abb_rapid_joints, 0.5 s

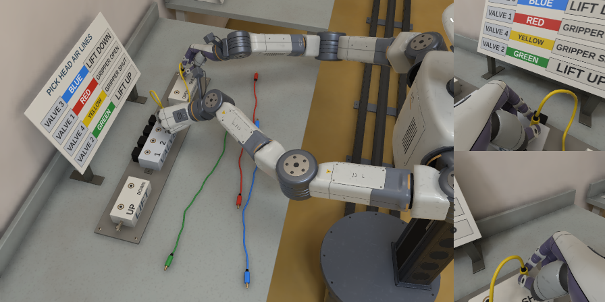R joints 54 37 -43 79 22 -61 98, 771 -304 79, 56 39 -73, 60 -80 3, 0, tips 17 37 124, 16 59 126, 6 45 63, -10 43 56, -22 42 51. L joints 78 -6 -85 44 26 -51 121, 800 -105 77, 47 -52 -71, -80 -60 -9, 1, tips 16 -36 124, 16 -57 126, 7 -45 63, -10 -43 56, -22 -42 51. Torso joints 587. Base. Camera 480 794 1099, 8 -61 -79, -99 -13 -1
T_ROB_R: MoveAbsJ [54.2,37.4,-43.0,78.7,22.5,-60.9,97.7], vmax, fine, tool0;
T_ROB_R: g_MoveTo 0.0;
T_ROB_R: Set_thumb [17.2,36.9,123.9];
T_ROB_R: Set_index [15.7,58.5,125.8];
T_ROB_R: Set_middle [6.5,44.9,62.9];
T_ROB_R: Set_ring [-10.0,42.6,56.1];
T_ROB_R: Set_little [-22.0,41.7,51.4];
T_ROB_L: MoveAbsJ [78.5,-5.7,-85.1,43.7,25.5,-50.8,121.4], vmax, fine, tool0;
T_ROB_L: g_MoveTo 0.5;
T_ROB_L: Set_thumb [16.5,-35.7,123.7];
T_ROB_L: Set_index [16.1,-57.2,125.9];
T_ROB_L: Set_middle [6.7,-45.2,62.8];
T_ROB_L: Set_ring [-10.1,-43.2,56.1];
T_ROB_L: Set_little [-22.0,-41.7,51.3];
Set_torso [587.4];
Set_base [0.0,0.0,0.0];

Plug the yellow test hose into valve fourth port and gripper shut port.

T_ROB_R: MoveAbsJ [53.7,36.7,-43.3,76.9,22.2,-59.7,97.4], vmax, fine, tool0;
T_ROB_R: Set_thumb [19.4,68.9,106.9];
T_ROB_R: Set_index [22.7,24.5,106.8];
T_ROB_R: Set_middle [6.5,44.9,62.8];
T_ROB_R: Set_ring [-9.8,42.9,56.2];
T_ROB_R: Set_little [-21.6,41.7,51.4];
T_ROB_L: MoveAbsJ [77.6,-7.5,-85.2,39.8,25.7,-48.9,120.6], vmax, fine, tool0;
T_ROB_L: g_MoveTo 0.3;
T_ROB_L: Set_thumb [18.5,-67.6,108.0];
T_ROB_L: Set_index [22.5,-23.4,107.1];
T_ROB_L: Set_middle [6.6,-45.2,62.7];
T_ROB_L: Set_ring [-10.3,-43.5,55.8];
T_ROB_L: Set_little [-21.7,-41.7,51.4];
Set_torso [586.4];
